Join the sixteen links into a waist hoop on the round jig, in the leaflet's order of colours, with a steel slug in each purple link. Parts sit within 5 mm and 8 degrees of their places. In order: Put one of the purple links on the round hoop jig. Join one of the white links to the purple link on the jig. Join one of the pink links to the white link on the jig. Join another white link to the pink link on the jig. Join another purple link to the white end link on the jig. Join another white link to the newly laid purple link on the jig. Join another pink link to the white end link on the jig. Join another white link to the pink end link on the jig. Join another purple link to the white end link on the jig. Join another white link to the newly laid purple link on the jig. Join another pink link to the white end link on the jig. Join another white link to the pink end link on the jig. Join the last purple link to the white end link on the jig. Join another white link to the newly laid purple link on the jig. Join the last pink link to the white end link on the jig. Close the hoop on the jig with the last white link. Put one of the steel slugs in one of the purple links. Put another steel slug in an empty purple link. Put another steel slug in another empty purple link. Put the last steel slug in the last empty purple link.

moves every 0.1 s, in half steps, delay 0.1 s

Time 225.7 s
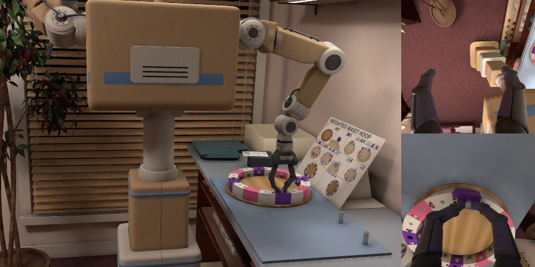C513 R581639620501600499404500471010t500487645i500513646e609519614 L388525637500600500598500521126t500575646i500426647e354454595

hold
R497498496t500509496i500486495
Rt500504498i500495498
Rt500499500i500501500
Rt500497500i500502500
Rt500498500
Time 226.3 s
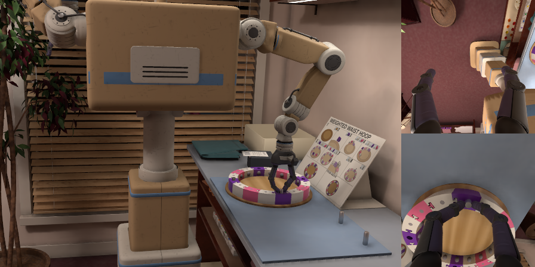C513 R581639620501600499404500471012t500486645i500514646e609520614 L388525637500600500598500521126t500575646i500426647e354454595

hold
R500496498t500495500i500505500
R500484498t500494500
R503470493i500505500
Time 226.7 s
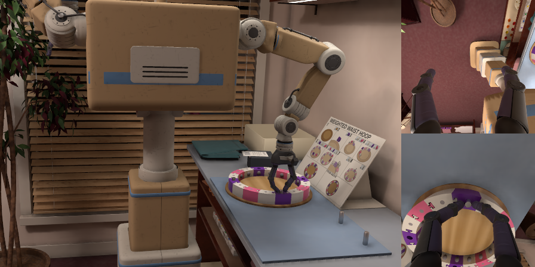C513 R581639620501600499404500471015t500484645i500515646e609520614 L388525637500600500598500521126t500575646i500426647e354454595

R516462475
R531458453t500499501
R548470430
R561486410
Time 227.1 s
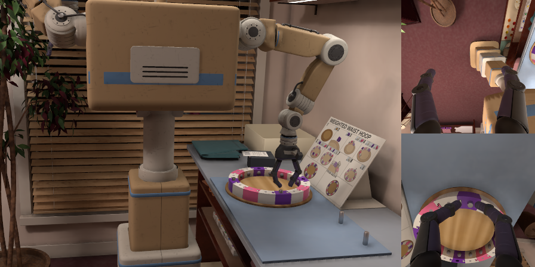C513 R583633617501600499404501471026t500478645i500521646e610511615 L388525637500600500598500521126t500575646i500426647e354454595

R568496405
R570498400
R570498402502500500500
R568498403
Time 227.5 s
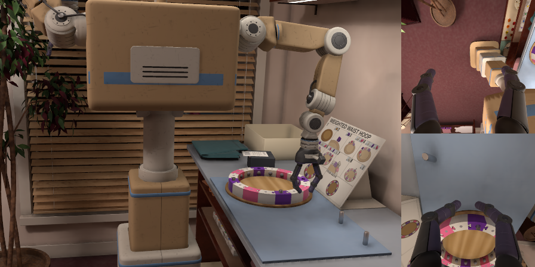C513 R597630598501600498404500471027t500478646i500521646e611508613 L388525637500600500598500521126t500575646i500426647e354454595

R570496402502500500500
R568496403
R566498403
R568498403
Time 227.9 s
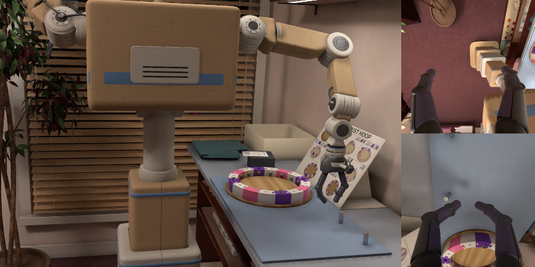C513 R614630575500600499404500470027t500478646i500521646e611514605 L388525637500600500598500521126t500575646i500426647e354454595

R568500405
R565504407502500498500
R548516428
R530526455502500498500
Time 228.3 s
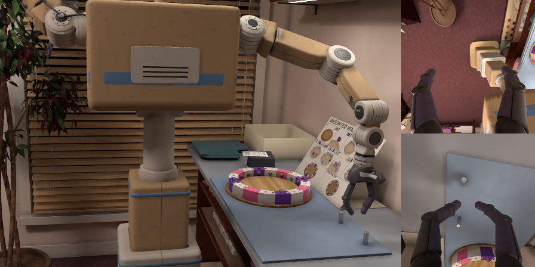C513 R629631554499600499405499470027t500478646i500521646e609524589 L388525637500600500598500521126t500575646i500426647e354454595

R515520477
R505510493
hold
hold
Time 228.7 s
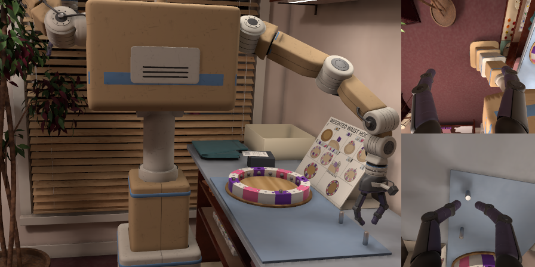C513 R633635548499600500405499470027t500478646i500521646e604530578 L388525636500600500598500521126t500575646i500426647e354454595

hold
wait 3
R498498500
hold
R498496500
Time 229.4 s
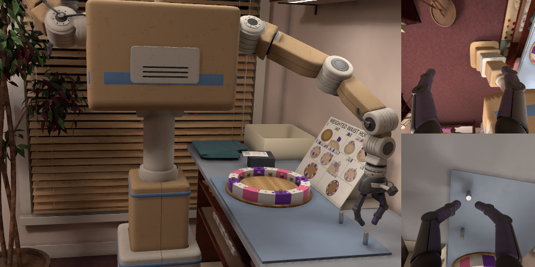C513 R633635548500600500405500470027t500478646i500521646e604530579 L388525636500600500598500521126t500575646i500426647e354454595

hold
hold
R498504498
R497512496
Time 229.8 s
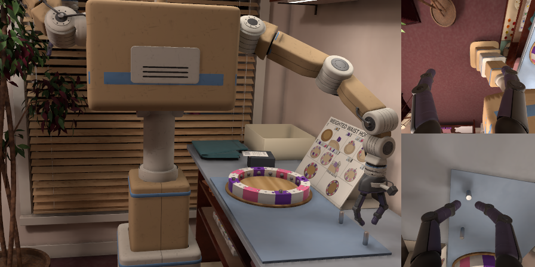C513 R633635549500600500405500470027t500478646i500521646e604530579 L388525636500600500598500521126t500575646i500426647e354454595

R497520496500502500500
R498524498
R498526498500500500500
R497522496t500504500i500496501e471532472
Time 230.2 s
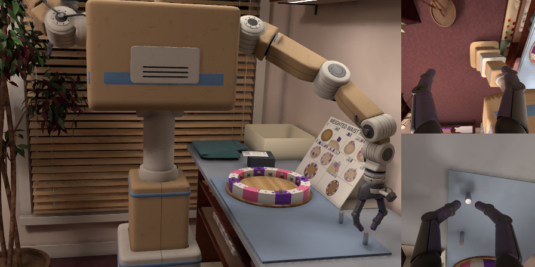C513 R633640548500600500404500471027t500478646i500521646e601534575 L388525636500600500598500521126t500575646i500426647e354454595

R498514498t500505499i500496499e477524479
R498506500t500503499i500497500e488512490
R500500498t500505498i500494498e497502496
R500498498t500499500i500501500
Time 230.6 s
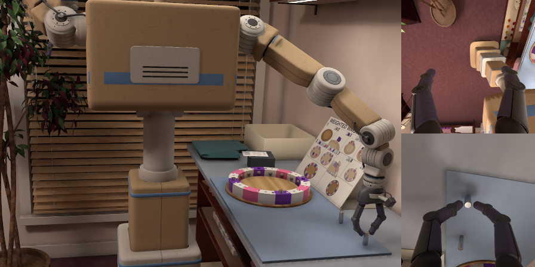C513 R633644548500600500404500471019t500482646i500518646e597539571 L388525636500600500598500521126t500575646i500426647e354454595

Rt500503499i500495498
Rt500502501i500498501
hold
Rt500498501i500503501
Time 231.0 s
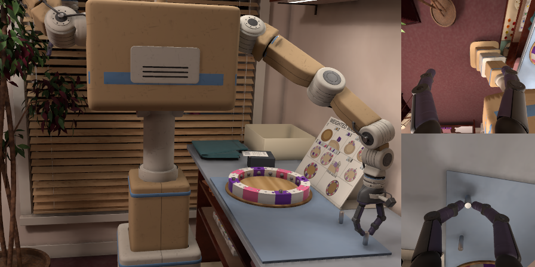C513 R633644548500600500404500471014t500485645i500515646e597539571 L388525636500600500598500521126t500575646i500426647e354454595

Rt500502499i500495498
Rt500510496i500486494
Rt500514494i500481492
Rt500512495i500483493
hold
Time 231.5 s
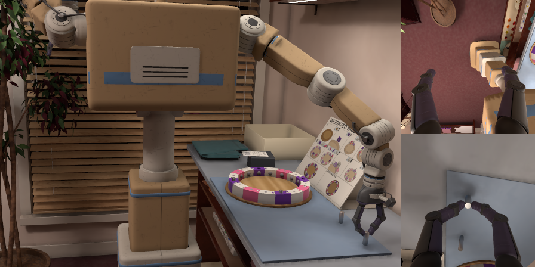C513 R633644548500600500404500471010t500486645i500513645e597539571 L388525636500600500598500521126t500575646i500426647e354454595

hold
R498484500
R498466500
R500442498
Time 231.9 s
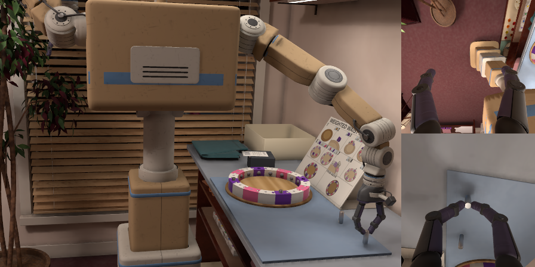C513 R633642548500600500404500471010t500486645i500512645e598537573 L388525636500600500598500521126t500575646i500426647e354454595

R498424502
R491434524
R487452549
R482476580
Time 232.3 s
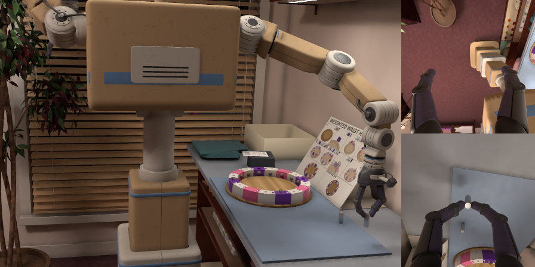C513 R632629551501600500404501471010t500486645i500512645e607526584 L388525636500600500598500521126t500575646i500426647e354454595

R478490605
R475496615
R474496619
R474496619
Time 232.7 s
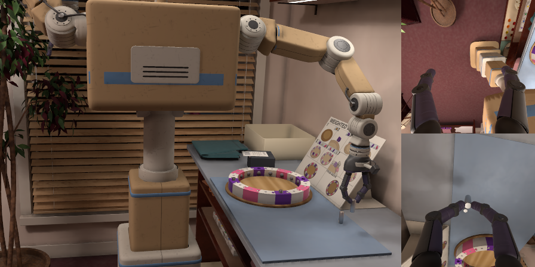C513 R628627574501600500404501471010t500486645i500512645e611516602 L388525637500600500598500521126t500575646i500426647e354454595

R474496617500500500500
R475498613
R475498613
R475496615
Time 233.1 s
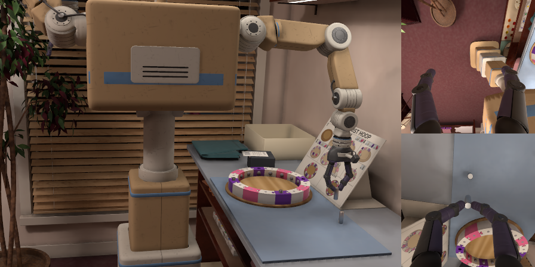C513 R623627599501600500404501471010t500486645i500512645e611505613 L388525637500600500598500521126t500575646i500426647e354454595

R476494617
R477496613
R476496617
R475496615
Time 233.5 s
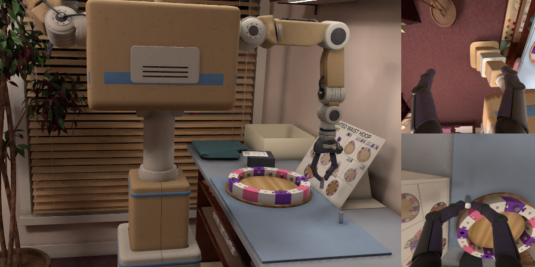C513 R617627625501600500404501471010t500486645i500512645e610501616 L388525637500600500598500521126t500575646i500426647e354454595

R475496613
R477498611
R480500604500500498500
R482508582
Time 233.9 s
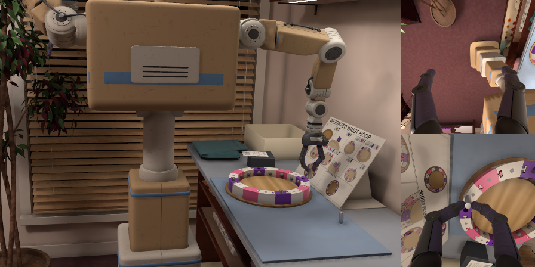C513 R613627651501600501404501471010t500486645i500512645e610509618 L388525637500600500598500521126t500575646i500426647e354454594

R486514553
R490512526
R495506505
hold
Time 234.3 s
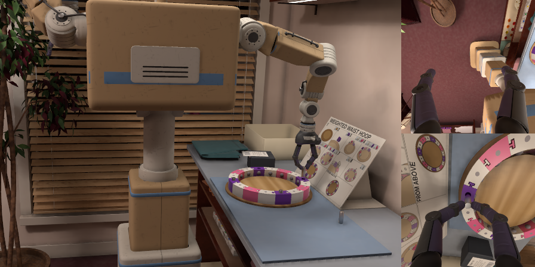C513 R610630661501600500404501471010t500486645i500512645e606522621 L388525637500600500598500521126t500575646i500426647e354454594

hold
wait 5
R499496496
hold
R497496496
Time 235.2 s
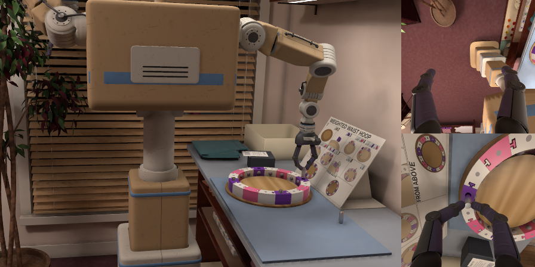C513 R610630661501600500404501471010t500486645i500512645e606522621 L388525637500600500598500521126t500575646i500426647e354454594

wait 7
R499498496
R499500496
R499502496500500502500
R501502496
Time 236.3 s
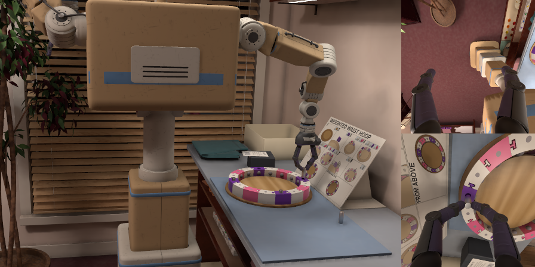C513 R610631660501600500404501471010t500486645i500512645e606522621 L388525637500600500598500521126t500575646i500426647e354454594

R499504496
R500506498
R500506498
R498506498
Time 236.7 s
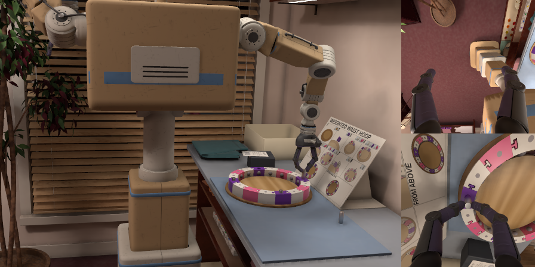C513 R611632660500600500404500471010t500486645i500512645e606524621 L388525637500600500598500521126t500575646i500426647e354454594

R498508498
R498508498
R500506498
R500506498
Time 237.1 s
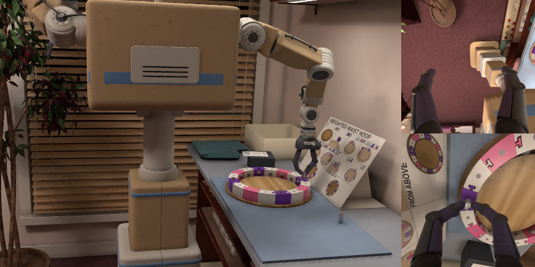C513 R610635660500600500404500471010t500486645i500512645e605526622 L388525637500600500598500521126t500575646i500426647e354454594

R497506496
R497506496
R500506498
R500506498
